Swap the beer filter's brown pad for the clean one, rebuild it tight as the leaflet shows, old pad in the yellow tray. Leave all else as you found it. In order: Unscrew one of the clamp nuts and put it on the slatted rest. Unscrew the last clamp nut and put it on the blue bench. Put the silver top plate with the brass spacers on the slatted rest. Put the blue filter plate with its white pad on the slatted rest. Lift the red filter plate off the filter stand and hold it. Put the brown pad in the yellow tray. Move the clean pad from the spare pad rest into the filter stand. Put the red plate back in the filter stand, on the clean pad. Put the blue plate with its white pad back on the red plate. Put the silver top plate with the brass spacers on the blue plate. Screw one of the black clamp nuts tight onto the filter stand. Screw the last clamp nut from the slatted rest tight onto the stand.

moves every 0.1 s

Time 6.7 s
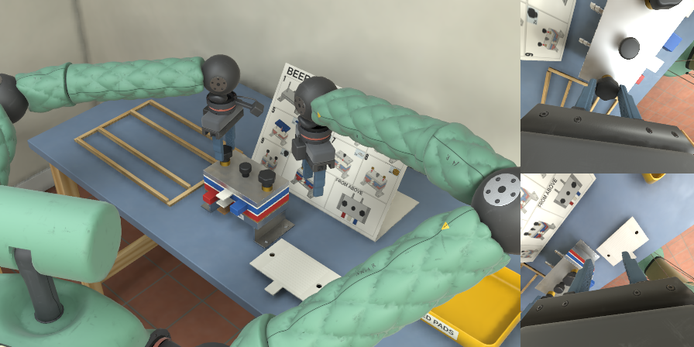C539 R525731522500600500528500404052e581651411 L476745570500600500459500409040e349701567

L497498499500443500500e503491498
L497498499500444500500
L496498499500444500500e503489497
L496498498500445500500e503488497
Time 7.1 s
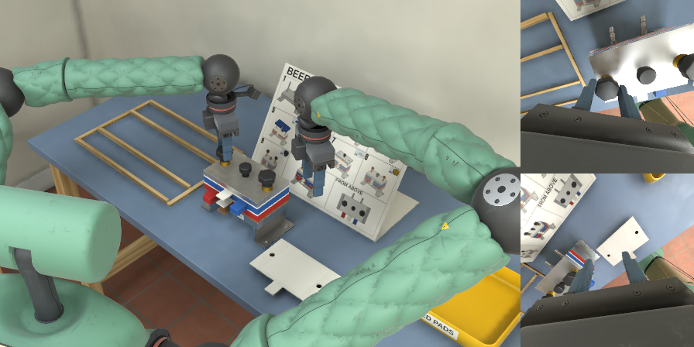C539 R525731522500600500528500404052e581651411 L476745570500600500538500408040e349696565

L497498498500443501500e504488497
L497498498500444501500
L497498498500444501500e505489497
L497498498500444501500
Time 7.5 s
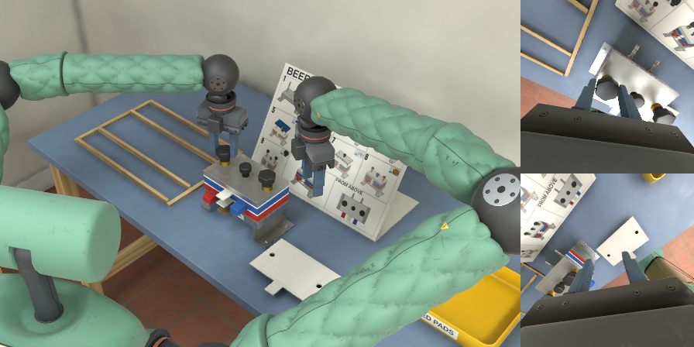C539 R524731522500600500529500404052e581651411 L475745570500600500594500465040e349690564

L497498497499444500500e505487496
L497498497499443500500
L498498497499443500500e506486495
L498498497499445500500
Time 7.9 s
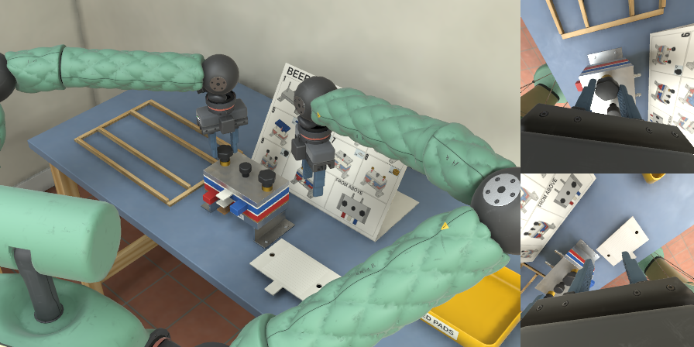C539 R525731522500600500528500404052e581651411 L475745570500600500593500536040e349683561

L499498498499445500500e507486495
L499498498499453500500
L499498498500473500500
hold
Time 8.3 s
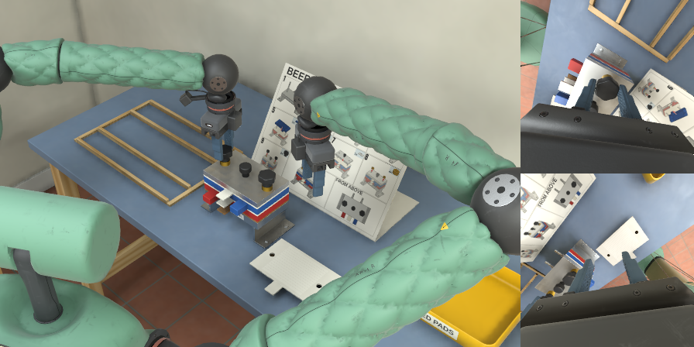C539 R524731522500600500529500404052e581651411 L475745570500600500547500588040e349677559

hold
hold
L499498498500500500510
L499498498500500500507
hold
